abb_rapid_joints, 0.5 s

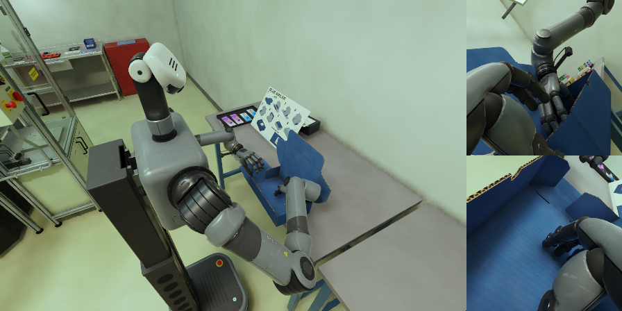R joints 30 41 -52 101 73 -56 -41, 484 -41 897, 1 2 -100, 4 100 2, 96, tips 17 -10 122, 29 106 123, 6 107 124, -18 107 121. L joints -9 38 -5 106 118 -66 -84, 425 155 966, 16 -69 -70, -18 68 -71, 66, tips 17 -5 124, 27 -87 125, 6 -88 124, -16 -88 121. Torso joints 791. Base. Camera 22 -527 1737, 30 70 -64, 90 -43 -5
T_ROB_R: MoveAbsJ [30.1,40.6,-51.7,101.4,72.5,-56.4,-41.4], vmax, fine, tool0;
T_ROB_R: g_MoveTo 96.0;
T_ROB_R: Set_thumb [17.2,-9.6,121.9];
T_ROB_R: Set_index [29.1,105.8,123.1];
T_ROB_R: Set_middle [5.6,106.8,124.1];
T_ROB_R: Set_ring [-18.0,107.1,121.1];
T_ROB_L: MoveAbsJ [-9.4,38.4,-4.7,106.4,117.8,-65.6,-84.4], vmax, fine, tool0;
T_ROB_L: g_MoveTo 66.2;
T_ROB_L: Set_thumb [17.4,-4.8,123.8];
T_ROB_L: Set_index [27.2,-86.8,124.5];
T_ROB_L: Set_middle [5.6,-88.0,124.3];
T_ROB_L: Set_ring [-16.2,-87.5,121.1];
Set_torso [791.4];
Set_base [0.0,0.0,0.0];

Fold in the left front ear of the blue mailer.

T_ROB_R: MoveAbsJ [30.4,40.1,-52.5,100.0,71.9,-56.8,-41.2], vmax, fine, tool0;
T_ROB_R: g_MoveTo 84.0;
T_ROB_R: Set_thumb [17.2,-7.6,122.1];
T_ROB_R: Set_index [29.1,105.4,123.3];
T_ROB_R: Set_middle [5.6,97.7,125.9];
T_ROB_R: Set_ring [-17.9,107.1,121.2];
T_ROB_L: MoveAbsJ [5.9,34.1,-14.6,97.2,115.3,-73.7,-83.8], vmax, fine, tool0;
T_ROB_L: g_MoveTo 64.9;
T_ROB_L: Set_thumb [16.7,-6.6,122.8];
T_ROB_L: Set_index [27.5,-86.3,124.6];
T_ROB_L: Set_middle [5.6,-87.8,124.2];
T_ROB_L: Set_ring [-16.4,-87.8,121.1];
Set_base [0.1,0.0,0.0];
